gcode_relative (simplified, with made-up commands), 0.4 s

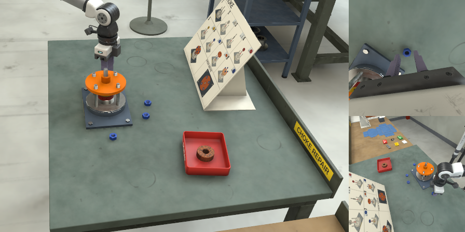R 734 35 37, 0 0 -100, 70 71 0, 36. Base. Camera 323 -1219 896, 39 68 -62, 90 -43 10

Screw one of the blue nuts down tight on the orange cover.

G91 G1 X0.1 Y-0.1 Z-18.9
